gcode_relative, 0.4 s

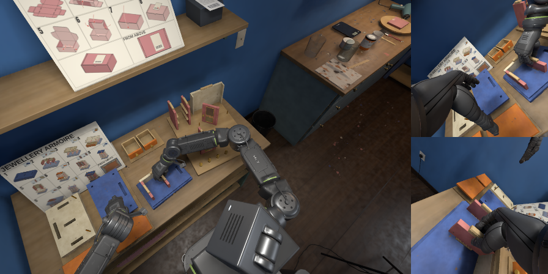R 514 51 96, 1 -1 -100, -5 100 -1, 6, tips 13 29 104, 20 47 105, 5 47 105, -9 36 47, -18 35 42. L 424 245 246, 0 0 -100, -100 0 0, 81, tips 13 10 103, 18 -89 104, 3 -90 105, -11 -90 102, -24 -88 86. Base. Camera 115 125 1069, 40 -34 -85, -60 -80 4

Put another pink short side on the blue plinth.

T1 G91 G1 X0.0 Y0.1 Z-6.6 A-0.2 B0.2 C0.0 S0.0
